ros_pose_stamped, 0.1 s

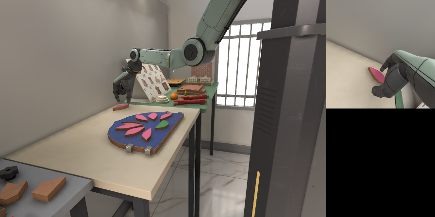R 612 415 60, -2 0 -100, 73 68 -1, 38, tips 20 17 149, 20 95 150, 8 53 89, -13 49 80. Base. Camera -436 410 302, 94 -20 -28, -22 -98 -4
pose: {position: {x: 0.6117, y: 0.4150, z: 0.0596}, orientation: {x: -0.399, y: -0.917, z: 0.005, w: 0.007}}
gripper: {position: 0.0378}
thumb: {thumb_x: 0.0197, thumb_y: 0.0169, thumb_z: 0.1490}
index: {index_x: 0.0196, index_y: 0.0948, index_z: 0.1501}
middle: {middle_x: 0.0081, middle_y: 0.0528, middle_z: 0.0891}
ring: {ring_x: -0.0133, ring_y: 0.0485, ring_z: 0.0797}
base: {forward: 0.0000, left: 0.0000, turn_left: 0.000}

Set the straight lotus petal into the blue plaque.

pose: {position: {x: 0.6386, y: 0.4228, z: 0.0524}, orientation: {x: -0.462, y: -0.887, z: 0.001, w: -0.002}}
gripper: {position: 0.0382}
thumb: {thumb_x: 0.0197, thumb_y: 0.0171, thumb_z: 0.1490}
index: {index_x: 0.0198, index_y: 0.0941, index_z: 0.1501}
ring: {ring_x: -0.0132, ring_y: 0.0486, ring_z: 0.0791}
base: {forward: 0.0001, left: 0.0000, turn_left: 0.000}
